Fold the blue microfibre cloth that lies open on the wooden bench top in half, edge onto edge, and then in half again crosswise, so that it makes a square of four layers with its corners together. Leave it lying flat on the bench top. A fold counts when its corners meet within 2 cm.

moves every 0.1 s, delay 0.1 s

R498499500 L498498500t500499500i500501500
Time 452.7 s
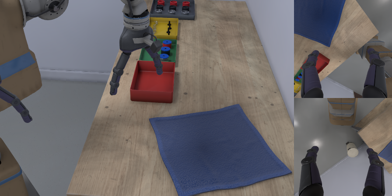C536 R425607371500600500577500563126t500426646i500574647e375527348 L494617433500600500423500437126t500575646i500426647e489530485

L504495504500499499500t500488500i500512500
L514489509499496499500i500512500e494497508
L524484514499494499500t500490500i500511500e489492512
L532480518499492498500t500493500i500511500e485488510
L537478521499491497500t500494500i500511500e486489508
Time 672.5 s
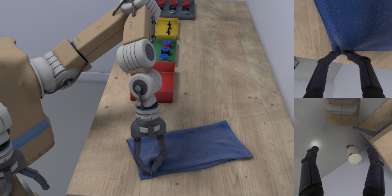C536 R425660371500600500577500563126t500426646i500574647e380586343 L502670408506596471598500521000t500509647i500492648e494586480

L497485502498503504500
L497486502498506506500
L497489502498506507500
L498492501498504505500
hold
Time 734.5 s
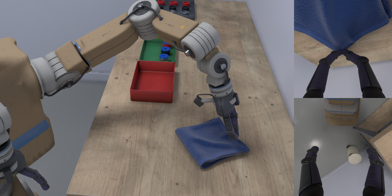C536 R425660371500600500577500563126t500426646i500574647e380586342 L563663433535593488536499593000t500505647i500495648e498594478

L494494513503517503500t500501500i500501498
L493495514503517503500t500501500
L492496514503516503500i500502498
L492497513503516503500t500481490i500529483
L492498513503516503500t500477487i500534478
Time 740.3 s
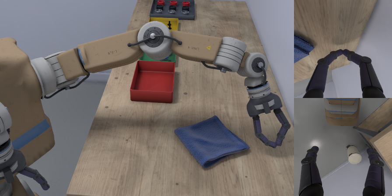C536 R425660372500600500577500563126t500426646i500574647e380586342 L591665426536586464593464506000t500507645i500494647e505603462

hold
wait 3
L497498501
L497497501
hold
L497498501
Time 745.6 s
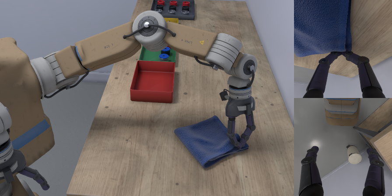C536 R425660371500600500577500563126t500426646i500574647e380586342 L568669430512597477589500546000t500503645i500494648e502596462

L502496495500499500500
L502496494
L503496493
L502496493
L503496493499500500500
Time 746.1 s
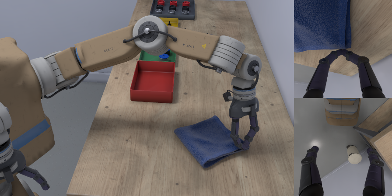C536 R425660371500600500577500563126t500426646i500574647e380586342 L570668427512597477589500546000t500503645i500494648e502598457

L503496494
L503496494
L503496494
L504496495t500489495i500520489
L505496495
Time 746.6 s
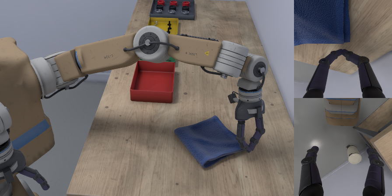C536 R425660371500600500577500563126t500426646i500574647e380586342 L572667423511597477589501546000t500503645i500494648e503601450

L505496495t500489495i500519489
L503495495t500492496i500515492
L501496498t500493496i500514493
Lt500494496i500513493
Lt500496497i500509495
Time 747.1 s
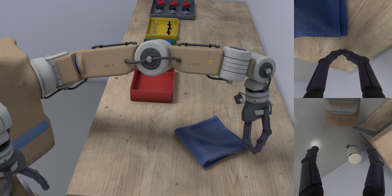C536 R425660371500600500577500563126t500426646i500574647e380586342 L576665421511597477589501546000t500505646i500494648e504607445

Lt500499499i500504497
hold
L495497501500495499500t500504500i500499499e497489505
L493496502500489498500t500514500i500488500e495478511
L491494503500485497500t500520500i500481500
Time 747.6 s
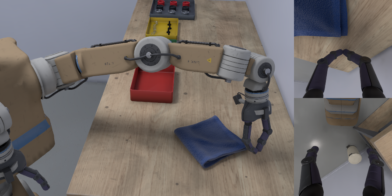C536 R425660371500600500577500563126t500426646i500574647e380586342 L576665421513596477586500551000t500509645i500492647e503605446

L490494503500483497500
L490495502501483497500t500507500
L491495502501483497500
L491495502501482497500i500499500
L491496503501482497500
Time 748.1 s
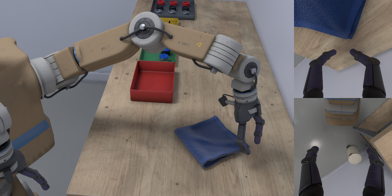C536 R425660371500600500577500563126t500426646i500574647e380586342 L572663422525595484566495575035t500526645i500474647e501594454

L491497503500482497500t500499501i500501500
L492497502500482497500
L492497502500483497500i500502500
L492498502501483496500t500499500i500501500e501502498
L492499502501482497500
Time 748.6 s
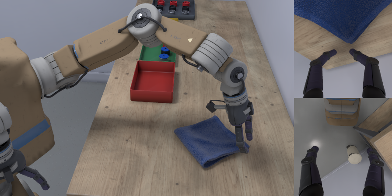C536 R425660371500600500577500563126t500426646i500574647e380586342 L569662424534594494538492592033t500525646i500476647e499591459

L492499501500483497500
L492499501500483497500
L492499502500482497500
L493499502501482497500
L492500502501483497500
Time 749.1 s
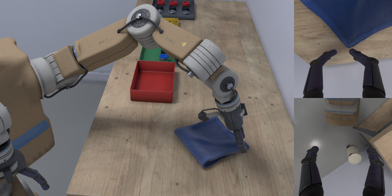C536 R425660371500600500577500563126t500426646i500574647e380586343 L566663425540592507505490599032t500525646i500476647e499591457

L492502503501485497500
L491505504502488498500
L492506504502493499500
L494506503502498500500
L496504502
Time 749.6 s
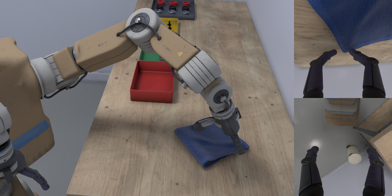C536 R425660371500600500577500563126t500426646i500574647e380586343 L563665426540590518484487598032t500525646i500476647e499591452

L498501501
hold
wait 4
L499498500
hold
hold
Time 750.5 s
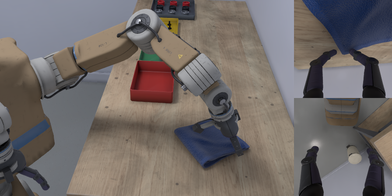C536 R425660371500600500577500563126t500426646i500574647e380586343 L563667427540590519484486598032t500525646i500476647e499592452

hold
L498500501
L499501503499500500500
L499501504
L499501504499500500500
L499500505499500500500
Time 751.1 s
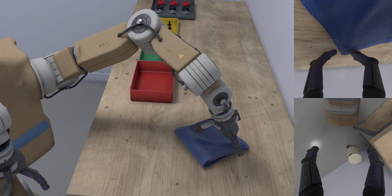C536 R425660371500600500577500563126t500426646i500574647e380586343 L563668427540590518484487598032t500525646i500476647e500592453

L499499506498500500500
L499499506
L499498505
L499498505499500499500
L498498505
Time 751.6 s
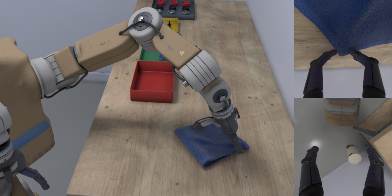C536 R425660372500600500577500563126t500426646i500574647e380586343 L563668430540590516484489598032t500525646i500476647e500593457

L498499505
L498498505
L498498503
hold
hold
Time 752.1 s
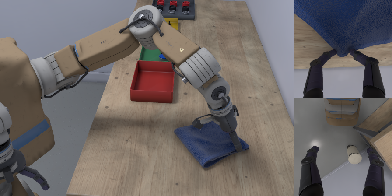C536 R425660371500600500577500563126t500426646i500574647e380586343 L563668432540590516484490598032t500525646i500476647e500593460

L498497502498499500500
L498496504496498500500e499498507
L497496505495497499500e498496509
L496497505496497499500e498496508
L496498505498497500500
